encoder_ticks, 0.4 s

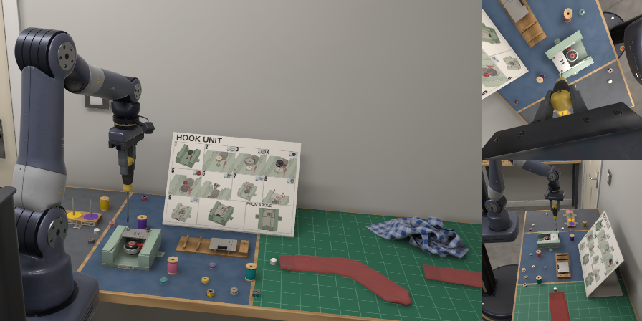R joints 14 17 92 0 71 -90, 439 -93 247, 1 -1 -100, -97 24 -1, 31. Torso joints 547. Base. Camera -907 -490 814, 93 6 -36, 8 -99 6
2204,2245,3091,2044,2850,1029,31,547,0,0,2048

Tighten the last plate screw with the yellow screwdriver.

2198,2245,3090,2045,2852,878,21,547,0,0,2048
